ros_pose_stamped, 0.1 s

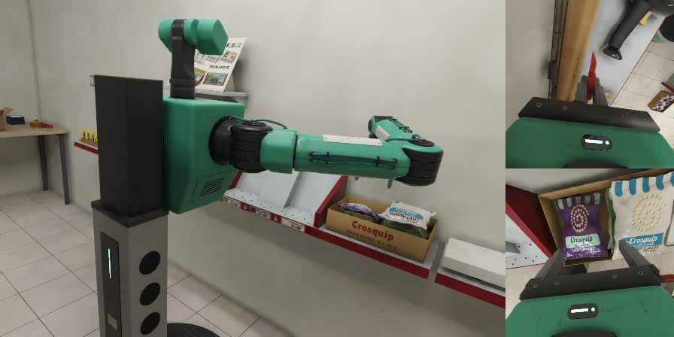R 611 -427 183, 9 0 -100, 0 -100 0, 110. L 642 491 118, 0 0 -100, -99 -13 0, 11. Base. Camera -554 -712 496, 78 57 -26, 60 -79 8
right_pose: {position: {x: 0.6111, y: -0.4269, z: 0.1825}, orientation: {x: 0.999, y: 0.002, z: 0.047, w: 0.001}}
right_gripper: {position: 0.1097}
left_pose: {position: {x: 0.6415, y: 0.4914, z: 0.1180}, orientation: {x: -0.751, y: 0.661, z: -0.001, w: 0.001}}
left_gripper: {position: 0.0115}
base: {forward: 0.0000, left: 0.0000, turn_left: 0.000}

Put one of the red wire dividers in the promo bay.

right_pose: {position: {x: 0.6111, y: -0.4269, z: 0.1827}, orientation: {x: 0.999, y: 0.002, z: 0.048, w: 0.001}}
left_pose: {position: {x: 0.5970, y: 0.4595, z: 0.1351}, orientation: {x: -0.789, y: 0.614, z: 0.001, w: -0.003}}
left_gripper: {position: 0.0003}
